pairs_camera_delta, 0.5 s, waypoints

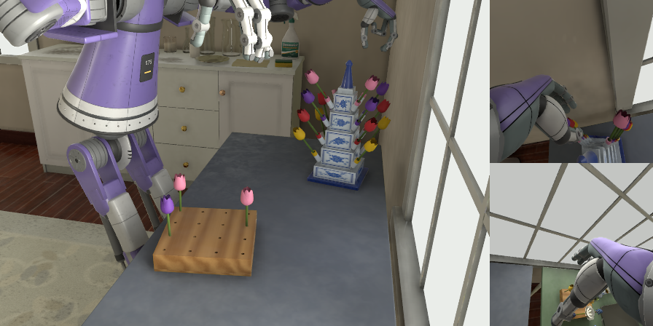R -21 -151 582, -1 92 40, 73 28 -62, 96, tips 15 -12 123, 21 106 124, 4 106 125, -13 107 122. L 357 -324 1271, -13 94 30, -99 -11 -8, 37, tips 15 -21 124, 24 -73 125, 6 -73 125, -10 -40 66. Base. Camera 622, 1 -92 -40

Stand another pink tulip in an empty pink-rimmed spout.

R: position x=+0 y=+0 z=+0 | L: position x=-130 y=+113 z=-90 rotation rx=-0.1 ry=+16.2 rz=-0.4 grip=-1 thumb thumb_x=+0 thumb_y=+0 thumb_z=+0 index index_x=+0 index_y=-1 index_z=+0 ring ring_x=+0 ring_y=+0 ring_z=-1 | base forward=+0 left=+0 turn_left=+0.0
